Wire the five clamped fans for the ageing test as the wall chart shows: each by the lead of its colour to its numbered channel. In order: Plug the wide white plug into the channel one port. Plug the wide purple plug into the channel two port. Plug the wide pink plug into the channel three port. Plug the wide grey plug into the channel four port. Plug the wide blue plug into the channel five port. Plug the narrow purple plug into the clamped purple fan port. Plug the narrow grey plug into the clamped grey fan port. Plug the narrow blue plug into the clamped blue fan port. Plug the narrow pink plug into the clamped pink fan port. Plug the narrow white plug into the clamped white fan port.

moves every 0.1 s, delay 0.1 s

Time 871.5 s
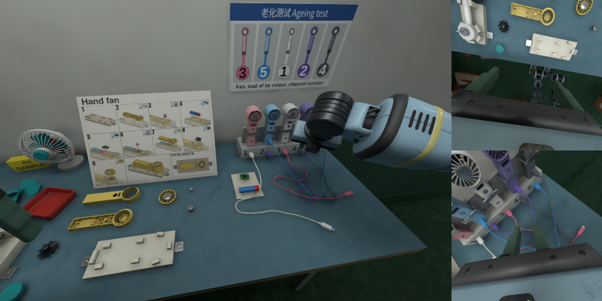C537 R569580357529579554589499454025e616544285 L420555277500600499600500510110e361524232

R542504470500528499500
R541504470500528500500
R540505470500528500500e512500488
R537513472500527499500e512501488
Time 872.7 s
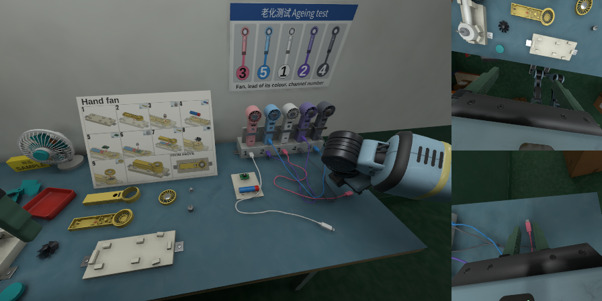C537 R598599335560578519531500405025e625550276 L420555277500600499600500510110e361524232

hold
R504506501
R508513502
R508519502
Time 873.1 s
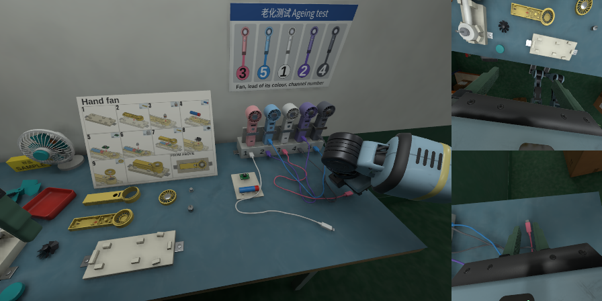C537 R599601336560578519531500405025e626550276 L420555277500600499600500510110e361524232

R506520502
R503517501
R500512500
R500507500500501500500
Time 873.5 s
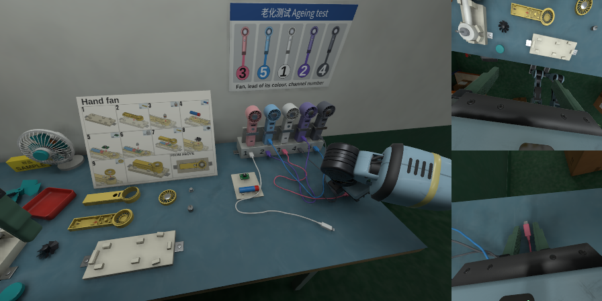C537 R601608336560578519531499405025e626553275 L420555277500600499600500510110e361524232

hold
hold
R500501500
R500501500500499500475
hold
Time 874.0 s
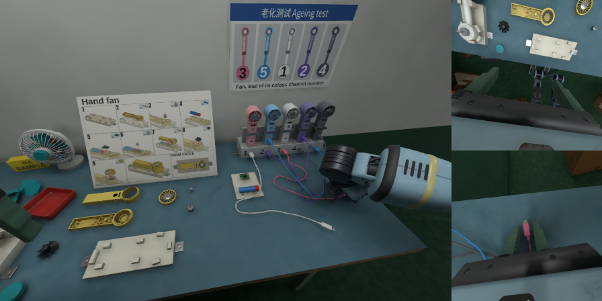C537 R601609336560578519530499405025e625554275 L420555277500600499600500510110e361524232

hold
hold
R500501499
R500499490
R499495480e509494491
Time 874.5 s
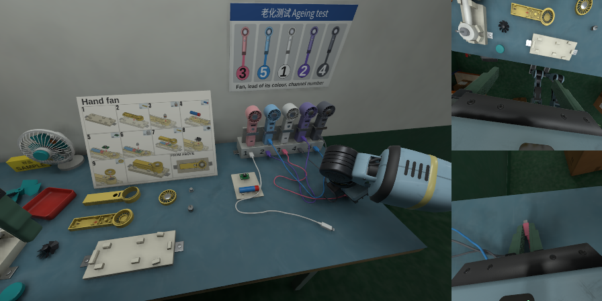C537 R601609336560578519531500405011e626554275 L420555277500600499600500510110e361524232

R497479478500498500500
R492464482499495500500
R481459483499489500500
R471460484499483500500
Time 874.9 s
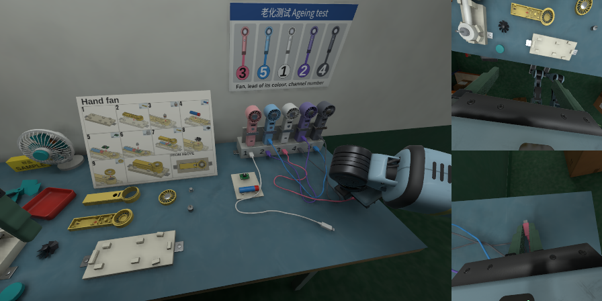C537 R599601328559578521535499406011e629550271 L420555277500600499600500510110e361524232

R461466488499478500500e496488506
R453473495499475500500e491483513
R447480505499474500500e483482521
R445486513499474501500e477486524
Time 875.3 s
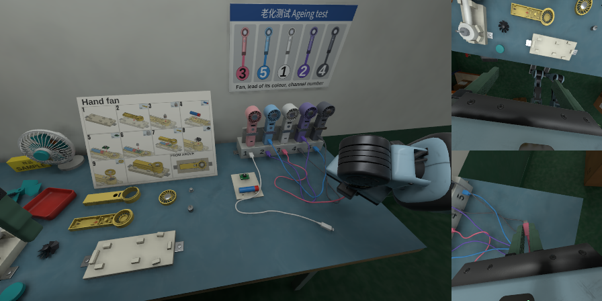C537 R584587323550578538561499421011e628544273 L420555277500600499600500510110e361524232

R445491519499475501500e476492524
R447493523500476501500e476495522
R449494528500477501500e474496521
R450495531500477501500e475498519
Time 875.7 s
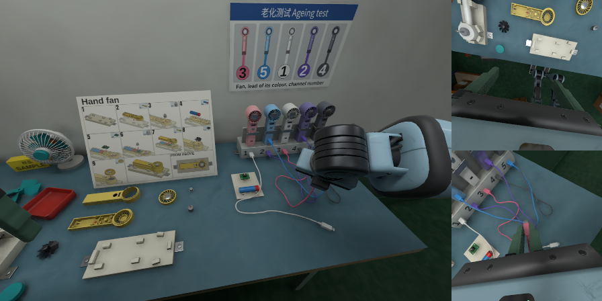C537 R561582330533579552586498449011e618540283 L420555277500600499600500510110e361524232

R454497536500477501500e477499516
R458498540500477500500e479504514
R465499545500479500500
R470503548500481501500
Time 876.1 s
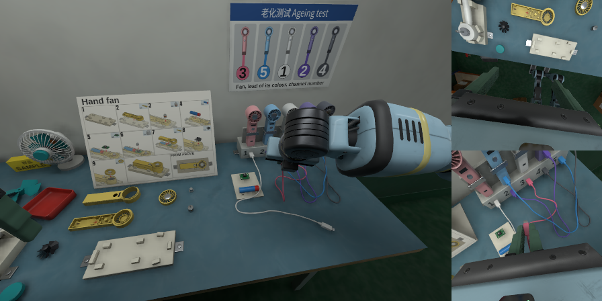C537 R540580345514580559598498480011e607539291 L420555277500600499600500510110e361524232

R475507549500482501500
R480513546500484501500
R487519538501488501500e485509507
R493523529501493500500
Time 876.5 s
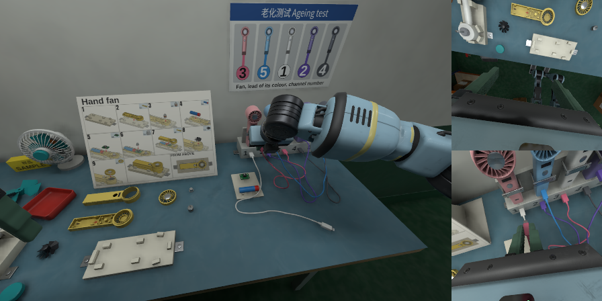C537 R529583365497581559600498507011e598543296 L420555277500600499600500510110e361524232

R497519522500496500500
R499511517
R500504510
hold
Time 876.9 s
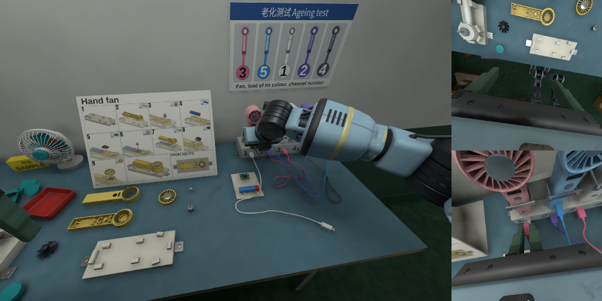C537 R526590375493581558599498515011e593546298 L420554277500600499600500510110e361524232

hold
hold
R500500501501500500500
R500498503503500501500
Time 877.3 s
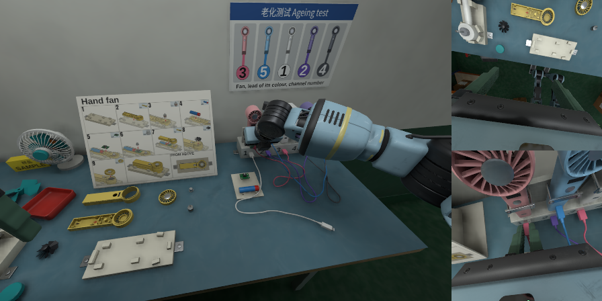C537 R526591376493581559599498515011e593546298 L420554277500600499600500510110e361524232

R500498505504500501500
R500498505
R499499505
R499499505
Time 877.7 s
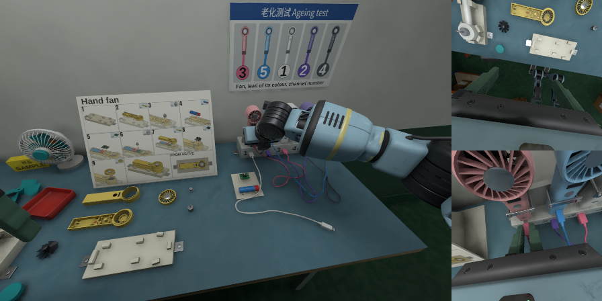C537 R526590378492578562599499515011e593547298 L420554277500600499600500510110e361524232

R499500505
R499500505
R499501506
R499501507
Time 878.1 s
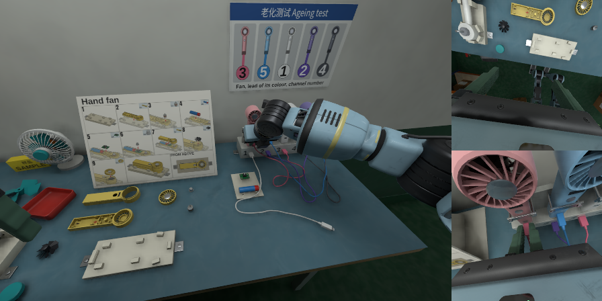C537 R526590380492579561599499515011e591547299 L420554277500600499600500510110e361524232

R499501508
R500501509
R500501509
R500501501
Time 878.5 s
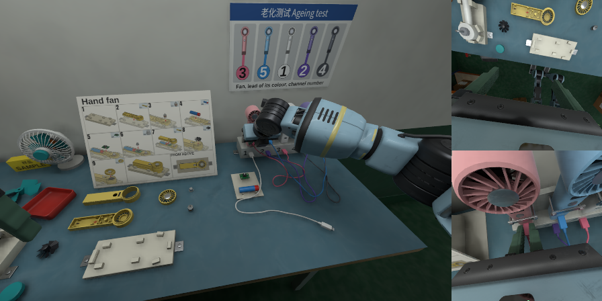C537 R526590381492579561599499515011e590547299 L420554277500600499600500510110e361524233

hold
hold
hold
hold
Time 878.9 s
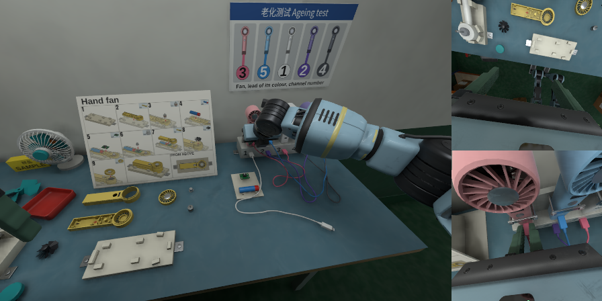C537 R526590381492578562599499515011e590547299 L420554277500600499600500510110e361524232

hold
R500500500
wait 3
R500500501500500500514
hold
hold
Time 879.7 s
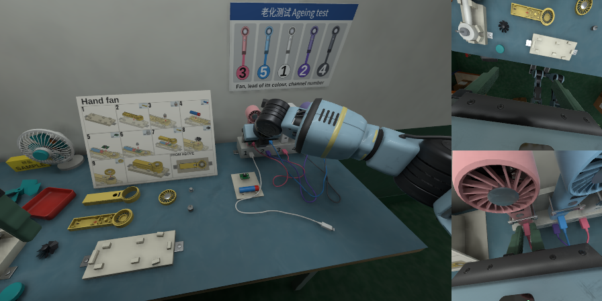C537 R526590381492578562599499515023e591547299 L420554277500600499600500510110e361524232

hold
R500500499
R501493493500497500500
R502484487500493500500
R503477479501485500500
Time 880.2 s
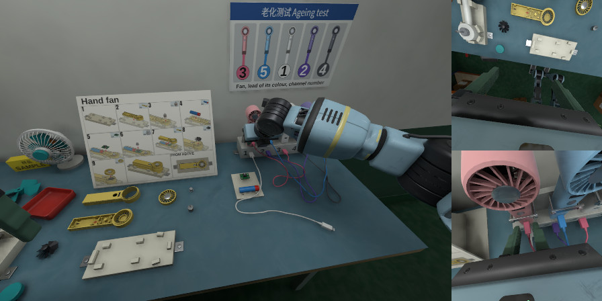C537 R526588379490578561598498518025e592546298 L420555277500600499600500510110e361524232

R503476474500478500500
R504482474500475500500
R505489477500473500500
R506496479499471500500e524499486
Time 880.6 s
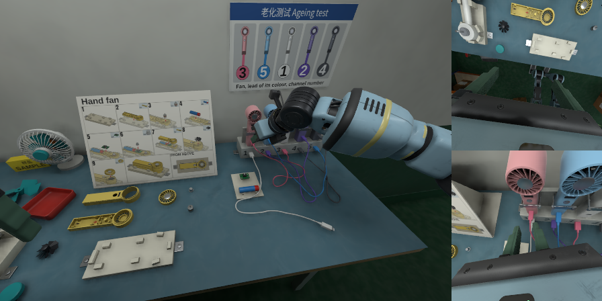C537 R527579369472578555588498548025e603544293 L420554277500600499600500510110e361524232

R506498481499471500500
R506500482500471500500
R507501482500472500500
R508501482499472500500
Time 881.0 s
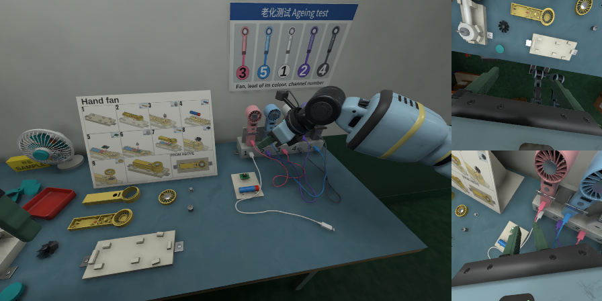C537 R530579361451579538560499580025e612545288 L420555277500600499600500510110e361524232

R508501482499471500500
R508501481500471500500
R508501481500472500500
R509501481500472499500e498502501
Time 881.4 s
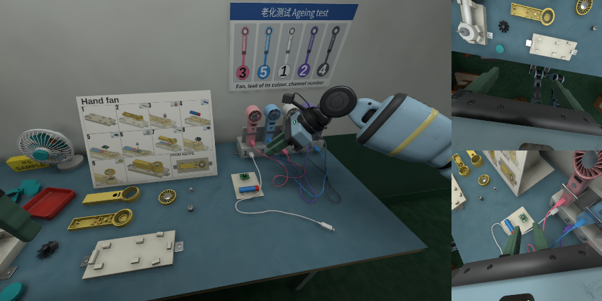C537 R533579352440579514522500598025e615548286 L420555277500600499600500510110e361524232

R509501481500471499500e495498504
R510501481500471500500
R510501481500472500500
R510501480500472500500
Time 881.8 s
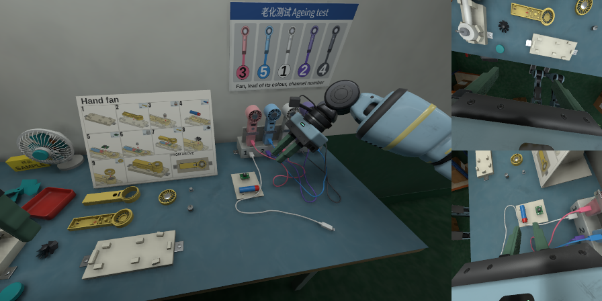C537 R538579344440579487480500598025e613548287 L420554277500600499600500510110e361524232

R511502480500472499500
R512502481500471499500
R512501482499471500500
R512501482499472500500e489496507
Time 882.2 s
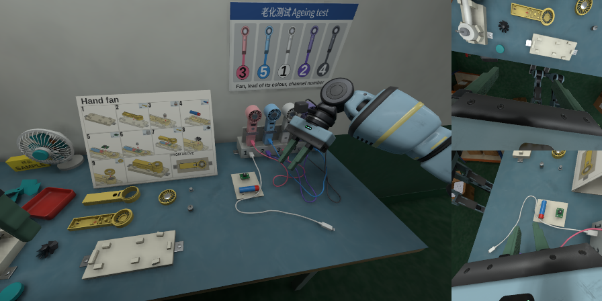C537 R543579336451579464441501581025e609549289 L420554277500600499600500510110e361524232

R513502482500472499500e491494506
R513501482500472499500e493488505
R513501483500472500500e494482505
R513500483500472500500e496478502
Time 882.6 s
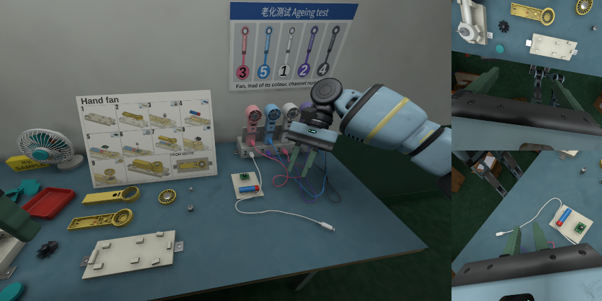C537 R548580328470579446413502550025e605546292 L420554277500600499600500510110e361524232

R513501483500471500500e496477501
R514501484500471500500e495476502
R514501485500472500500e495477502
R514500486500472500500e496475499 Le500500500
